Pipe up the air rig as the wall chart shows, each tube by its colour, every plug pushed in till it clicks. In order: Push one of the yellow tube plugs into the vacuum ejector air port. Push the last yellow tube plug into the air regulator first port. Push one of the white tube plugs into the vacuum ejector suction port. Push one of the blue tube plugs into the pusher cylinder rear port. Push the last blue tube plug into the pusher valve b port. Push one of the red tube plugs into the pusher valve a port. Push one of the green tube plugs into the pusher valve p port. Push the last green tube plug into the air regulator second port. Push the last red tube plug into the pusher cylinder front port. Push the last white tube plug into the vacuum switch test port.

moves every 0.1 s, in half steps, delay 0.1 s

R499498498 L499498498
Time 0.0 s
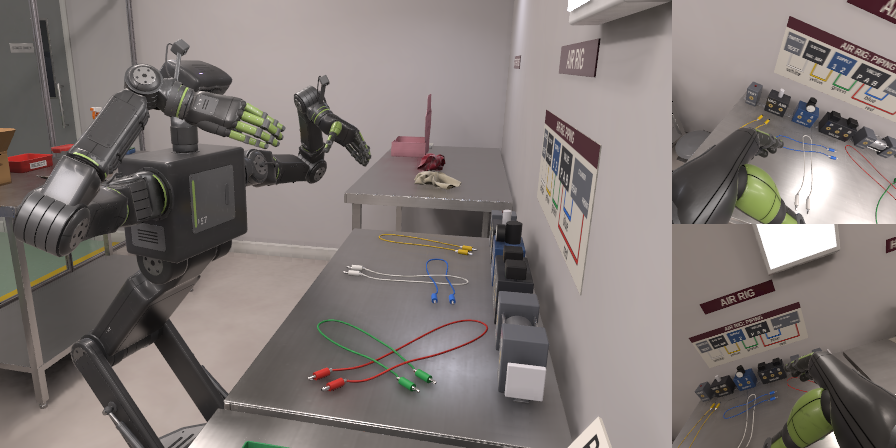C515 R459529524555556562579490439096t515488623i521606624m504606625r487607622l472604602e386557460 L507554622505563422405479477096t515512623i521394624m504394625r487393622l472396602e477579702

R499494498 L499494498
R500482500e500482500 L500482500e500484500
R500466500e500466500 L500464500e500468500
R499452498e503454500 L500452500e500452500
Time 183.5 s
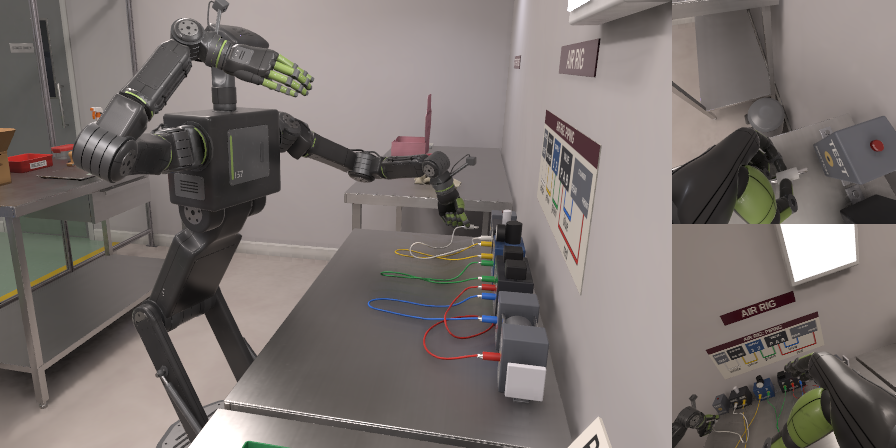C515 R472507556560556558574490434096t515488623i521606624m504606625r487607622l472604602e394535497 L600617649536578449480453414002t518466607i519444608m507455562r490457556l478458550e520579703

L508500501t501486493i501513492
R496498501 Lt502489494i500511493
Li501510494
Li499511494
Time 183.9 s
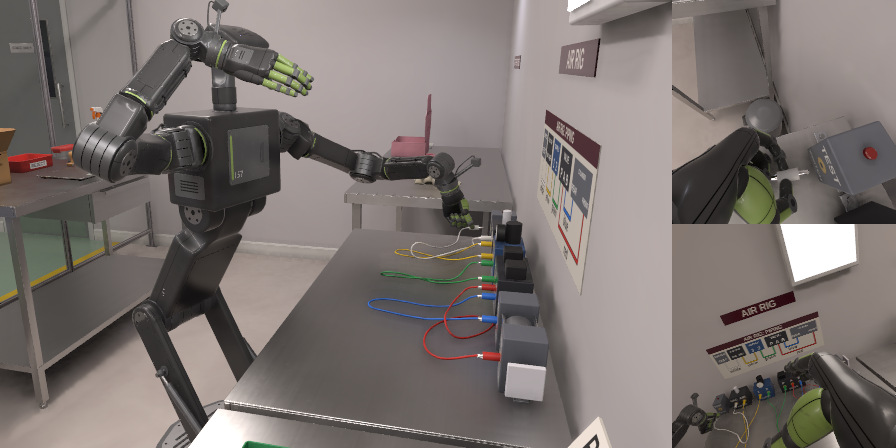C515 R472507556560556558574490434096t515488623i521606624m504606625r487607622l472604602e394535497 L602618649536578449480453414002t518467607i523444608m507455562r490457556l478458550e522579700

hold
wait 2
L497496500
hold
hold
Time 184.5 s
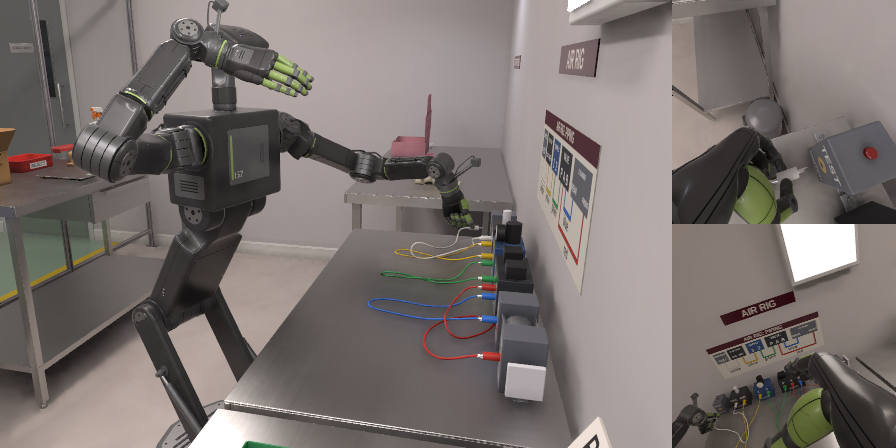C515 R472507556560556558574490434096t515488623i521606624m504606625r487607622l472604602e394535497 L602618649537578449480453414002t519466607i518444608m507455562r490457556l478458550e521579701

L500498500
L506496498500498503500
L510496494
L513494494500500503500
L513496494501500504500
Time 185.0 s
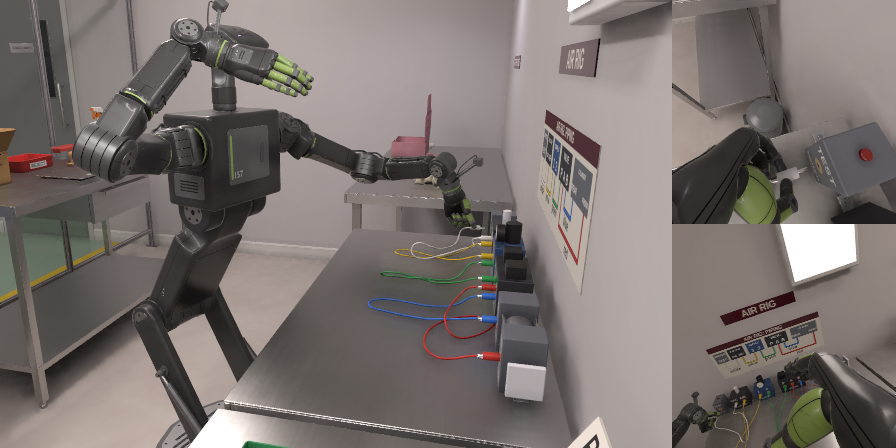C515 R472507556560556558574490434096t515488623i521606624m504606625r487607622l472604602e394535497 L603618649536578449481453414002t519466607i518444608m507455562r490457556l478458550e523579698

L510496497
L509496498
L509496498
L509498498
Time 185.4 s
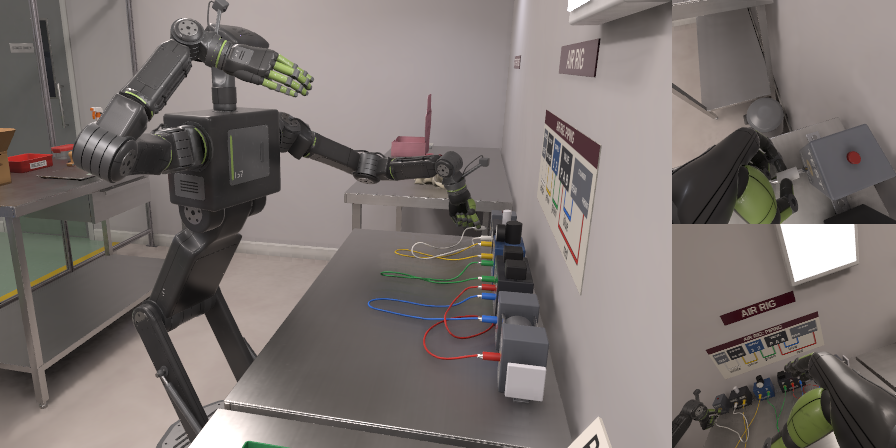C515 R472507556560556558574490434096t515488623i521606624m504606625r487607622l472604602e394535497 L606617648534579450483453414002t519466607i518444608m507455562r490457556l478458550e524578695

L509498498
L510496497
L513496494t501487494i502512493
L515496493t502485492i503514491
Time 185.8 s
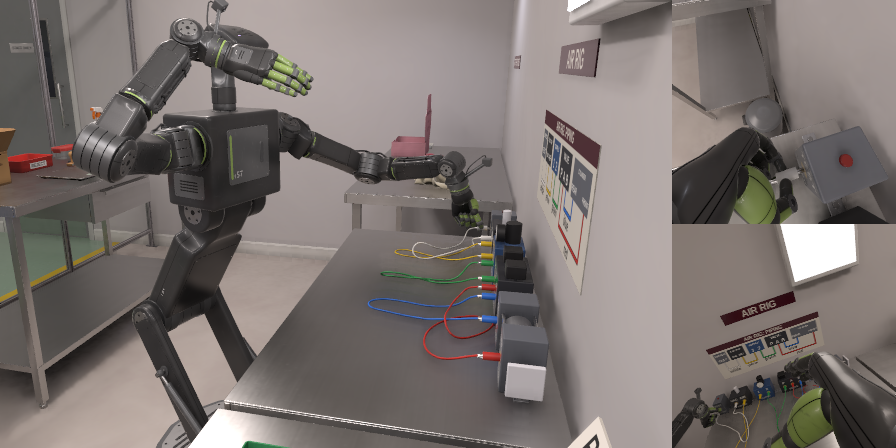C515 R472507556560556558574490434096t515488623i521606624m504606625r487607622l472604602e394535497 L608617648534579450483453414002t518466606i518444608m507455562r490457556l478458550e525578693

L515496490t502483491i501517489
L516492489t504482490i500519486
L515494490t506480489i503520486
L515494490t507479488i505521485
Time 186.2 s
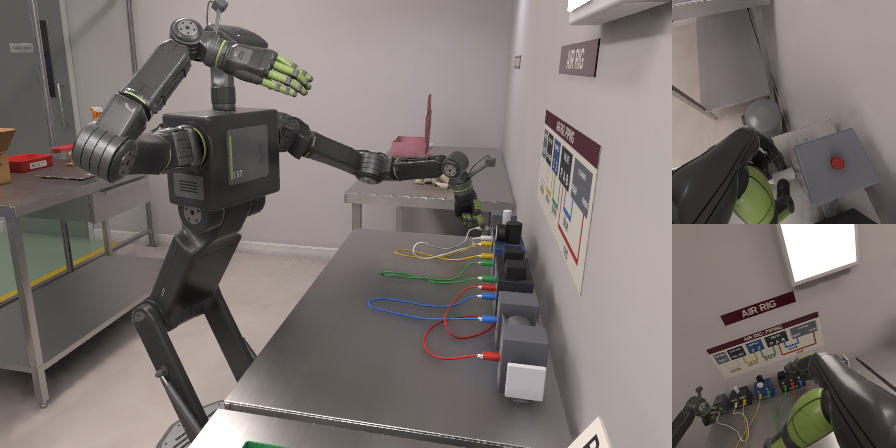C515 R471507556560556558574490434096t515488623i521606624m504606625r487607622l472604602e394535497 L610617647534580450483453413001t515465605i519443608m507455562r490457556l478458550e526577690

L515494490i505521485
L509496489
L508496491t505480488
L508500493
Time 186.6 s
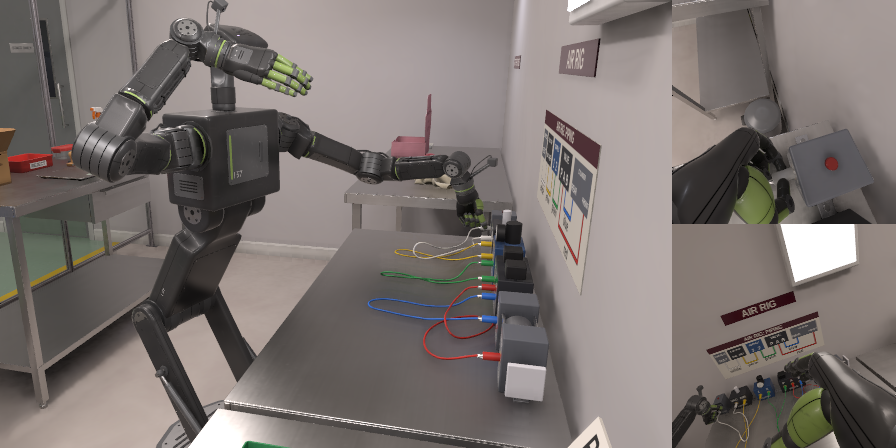C515 R471507556560556558574490434096t515488623i521606624m504606625r487607622l472604602e394535497 L611617646534580450483453413001t515465605i518443608m507455562r490457556l478458550e527577688

L502498496
L499498498
L496498501e498494513
L491498502
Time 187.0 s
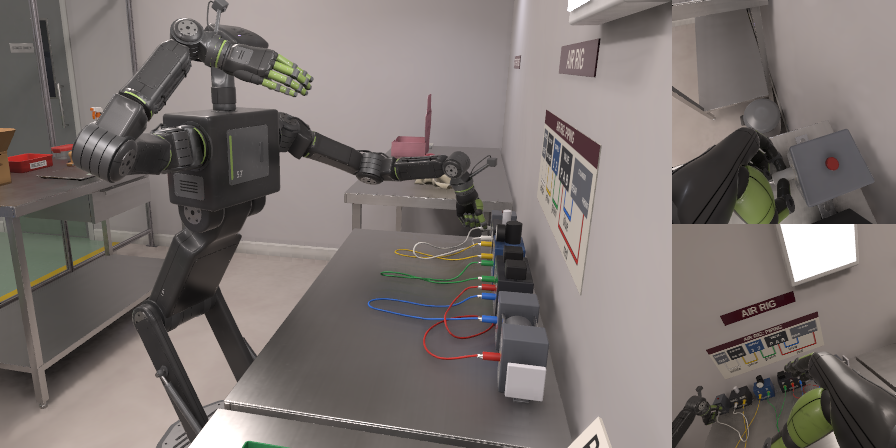C515 R472507556560556558574490434096t515488623i521606624m504606625r487607622l472604602e394535497 L611617646535579450483453414001t516465605i518443608m507455562r490457556l478458550e527577689

hold
L494498502t503481489i504519487
Lt504480488i505521486
hold
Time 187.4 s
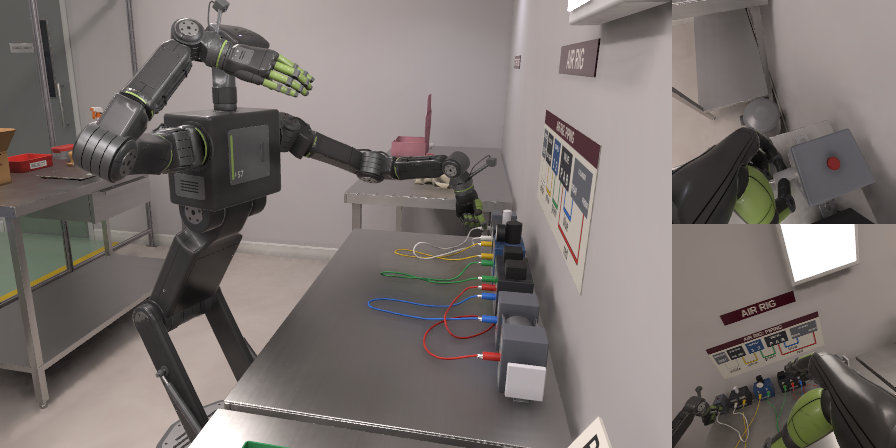C515 R472507556560556558574490434096t515488623i521606624m504606625r487607622l472604602e394535497 L611617647534579450482453414001t516465606i519443608m507455562r490457556l478458550e526577691

Lt503484491i503516489
L496500501t501494497i501506497
Lt500501500i500499500
Lt500503500i500497500
Lt500505500i500496499
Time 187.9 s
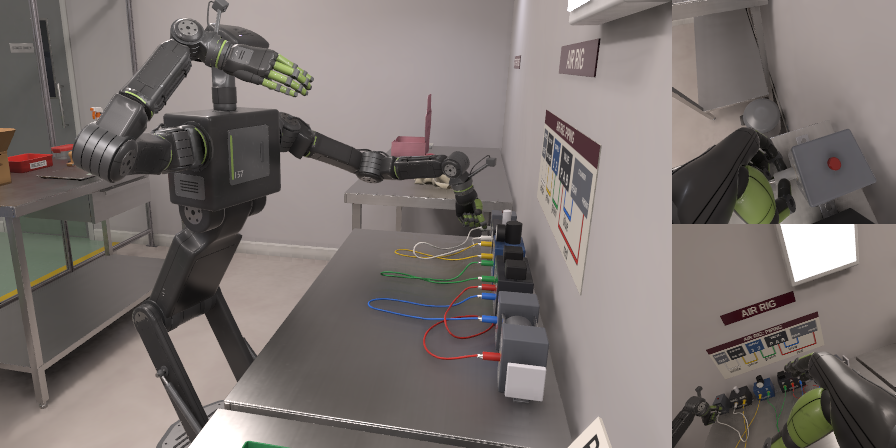C515 R472507556560556558574490434096t515488623i521606624m504606625r487607622l472604602e394535497 L611617647535579450482453414003t516466606i518442609m507455562r490457556l478458550e526577691

L498498501t500509500i499490498m500501505r500502503l500501504
L497492503i498492499m500502507r500501503l500501503
L494480505t501502500i499496500m500502508r500502506l501502505
L488468510500500497500t501498500m500500506r500501503l500501502
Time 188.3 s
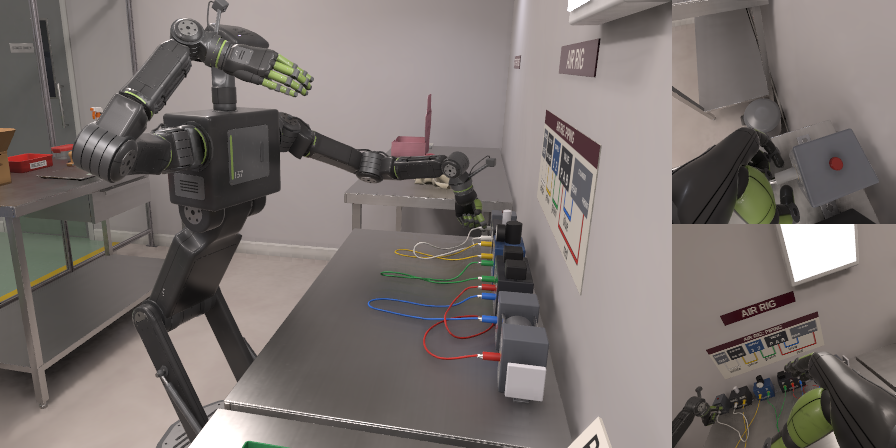C515 R472507556560556558574490434096t515488623i521606624m504606625r487607622l472604602e394535497 L610617647534579450483453414015t516475606i518433607m507456567r490458558l478459553e526577691

L476454518503502495500i500501500m500499505l500500502
L464444526508506493500r500500502l500500502
L448434531509510489500r500499503
L432432537511512485500r500500502l501500502
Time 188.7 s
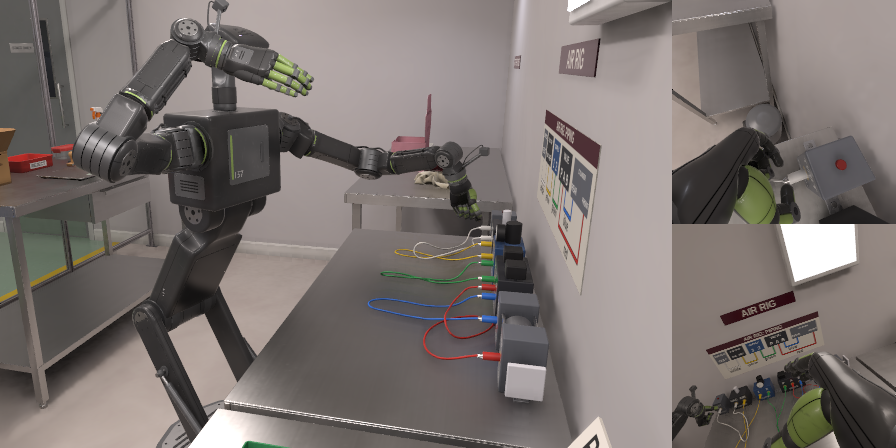C515 R472507556560556558574490434096t515488623i521606624m504606625r487607622l472604602e394535497 L606608650536580451479456413013t517473606i517433608m507456574r490459562l478460556e525575698

L420434542513514484500r500500502l501500502
L415438542514516483500e456452590
L410442543513516481500r500501501
L407448543510516481500r500501501
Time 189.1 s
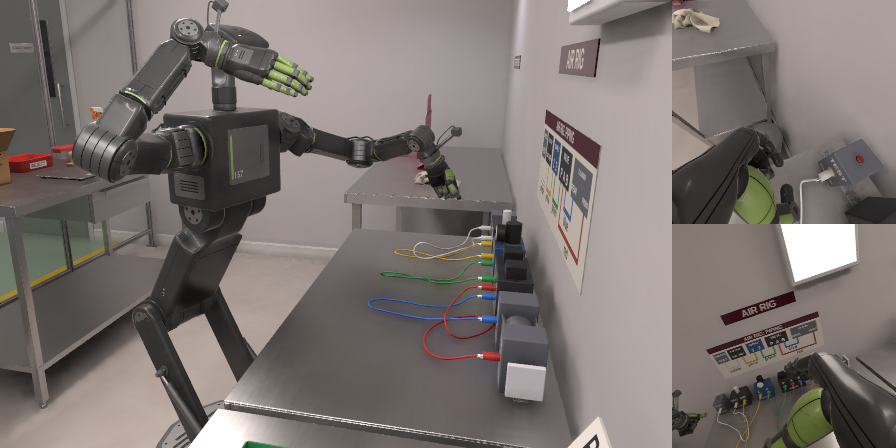C515 R472507556560556558574490434096t515488623i521606624m504606625r487607622l472604602e394535497 L590594659541579455466468412013t517473606i517433608m507456574r490459565l479461559e517567716

L410454540508516482500
L416460535508516485500
L426468527507512489500
L437474522505508493500
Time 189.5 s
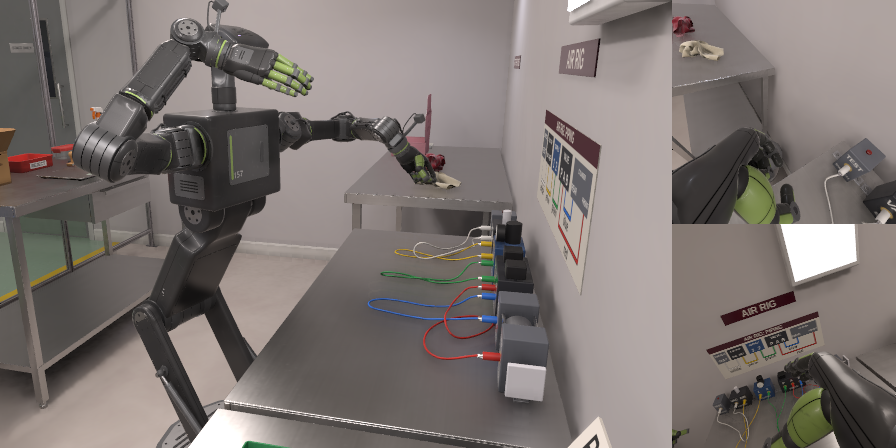C515 R472507556560556558574490434096t515488623i521606624m504606625r487607622l472604602e394535497 L572584668547576456452480415013t517473606i517433608m507456574r490460566l479460559e503547734

L453480519
L465486514
L481492508
hold
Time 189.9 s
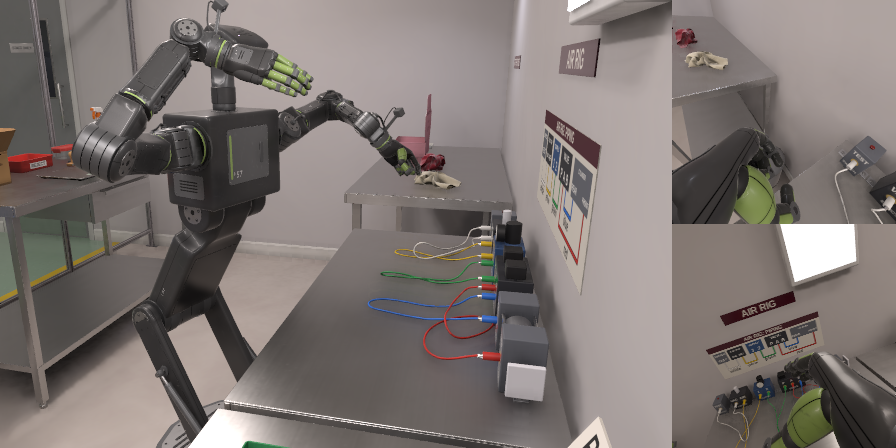C515 R472507556560556558574490434096t515488623i521606624m504606625r487607622l472604602e394535497 L561580672548576456449483416013t517473606i517433608m507456574r490460566l479460559e492531739

hold
hold
hold
hold
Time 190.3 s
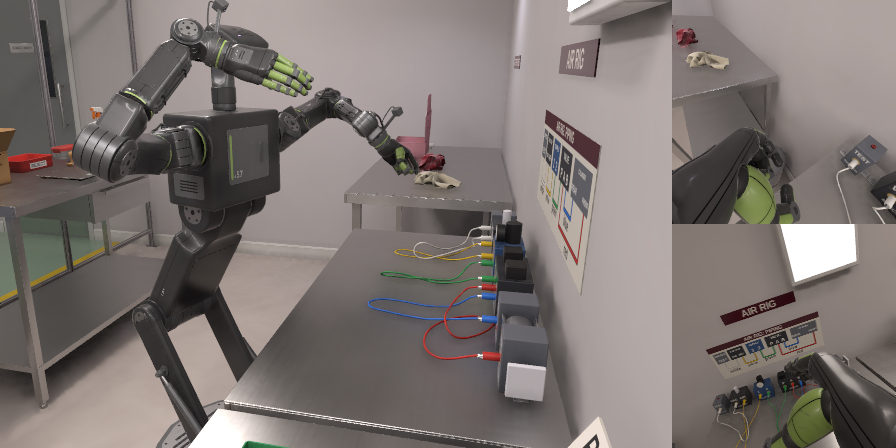C515 R472507556560556558574490434096t515488623i521606624m504606625r487607622l472604602e394535497 L560580672548576455449483416013t517473606i517433608m507456574r490460566l479460559e491530739

hold
hold
hold
hold
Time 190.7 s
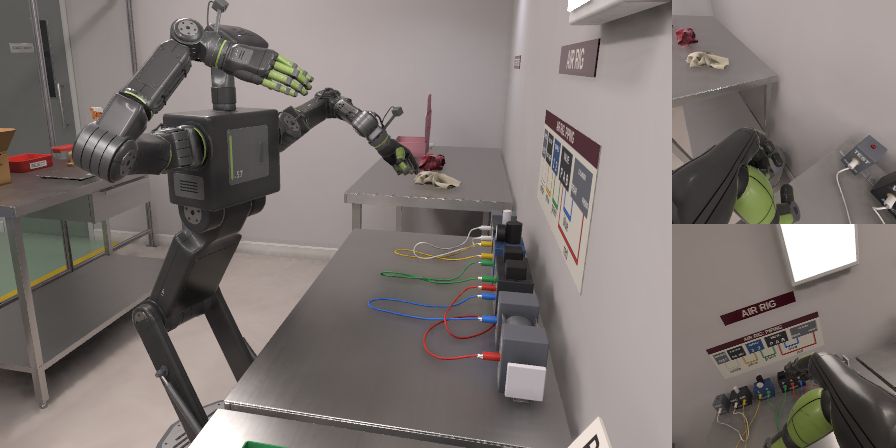C515 R472507556560556558574490434096t515488623i521606624m504606625r487607622l472604602e394535497 L560579672548576455449483416013t517473606i517433608m507456574r490460566l479460559e491530739

hold
hold
hold
hold
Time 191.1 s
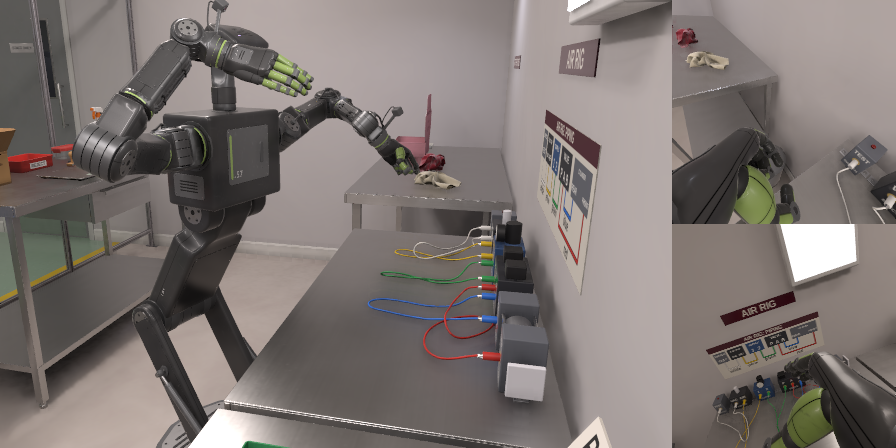C515 R472507556560556558574490434096t515488623i521606624m504606625r487607622l472604602e394535497 L560580672548576455449483416013t517473606i517433608m507456574r490460566l479460559e491530739

done
